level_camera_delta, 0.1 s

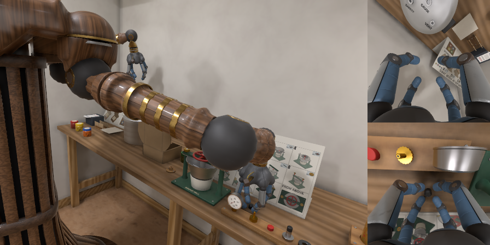R 315 506 729, 0 100 0, -12 0 99, 36, tips 0 -27 179, 28 0 179, 0 28 178, -28 0 179. L -329 75 1564, 13 94 31, -64 32 -70, 69, tips 0 45 179, 45 0 179, 0 -44 179, -44 0 178. Base. Camera 1304, 2 25 97, 100 -8 0

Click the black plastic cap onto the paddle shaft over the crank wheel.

R500502500500500500501t500499500i500500500m500500500r500500500 L500500500500500500499t500500500i500500500m500500500r500500500
